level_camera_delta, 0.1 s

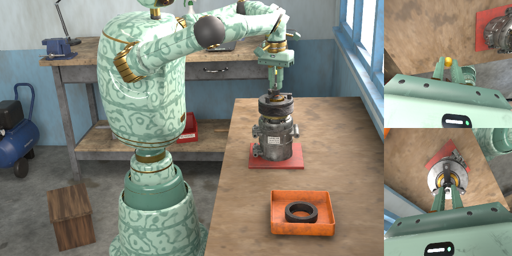R 248 523 1523, 0 100 -1, -81 0 58, 16. L 282 546 1766, 1 100 -1, -55 -1 -84, 18. Base. Camera 797, -3 40 92, 100 7 0

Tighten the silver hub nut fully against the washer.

R498505499498556501492 L501461506500500500491 B500500500
